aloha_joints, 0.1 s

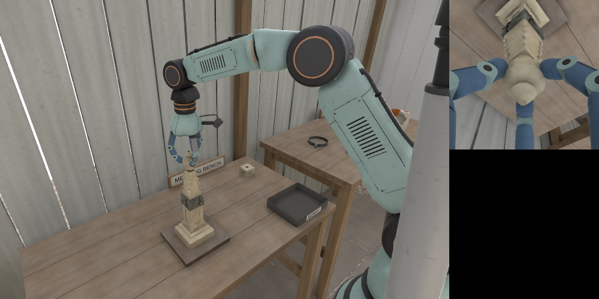R joints -18 26 75 -2 73 -92, 525 172 325, -2 0 -100, -35 94 1, 33, tips 0 -25 146, 21 13 146, -21 13 146. Torso joints 287. Base. Camera -88 518 720, 70 -55 -46, -62 -79 0
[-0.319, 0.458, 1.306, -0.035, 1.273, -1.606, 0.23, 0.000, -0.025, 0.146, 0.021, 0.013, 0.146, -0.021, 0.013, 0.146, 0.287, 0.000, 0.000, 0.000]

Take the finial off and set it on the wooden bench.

[-0.318, 0.455, 1.302, -0.035, 1.279, -1.625, 0.13, 0.000, -0.004, 0.137, -0.004, -0.003, 0.131, 0.005, -0.002, 0.131, 0.287, 0.000, 0.000, 0.000]
